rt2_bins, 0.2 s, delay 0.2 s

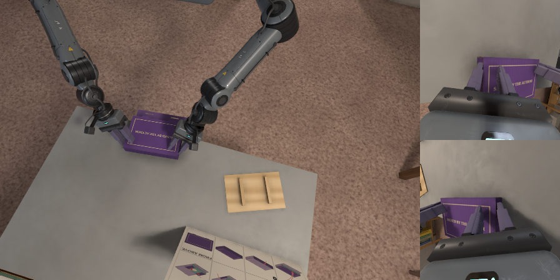R 681 -114 46, 36 45 -82, 15 -89 -43, 32. L 684 77 46, 36 -45 -82, -16 -89 42, 32. Base. Camera 975 200 890, -38 0 -93, -14 99 6

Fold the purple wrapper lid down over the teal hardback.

0 123 126 138 127 129 126 127 128 128 126 127 128 128 159 128 128 128
